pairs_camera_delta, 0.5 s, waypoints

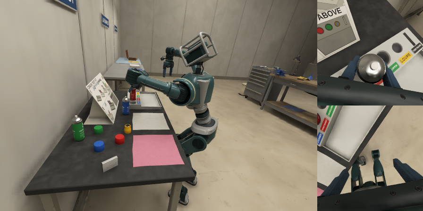R 80 -278 1323, -9 91 39, 53 -29 80, 110. L -237 -136 1298, -57 52 64, 59 -28 76, 51. Base. Camera 541, 8 -91 -40

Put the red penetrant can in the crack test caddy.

R: position x=+0 y=+0 z=+0 | L: position x=-2 y=+25 z=+11 grip=-10 | base forward=+0 left=+0 turn_left=+0.0
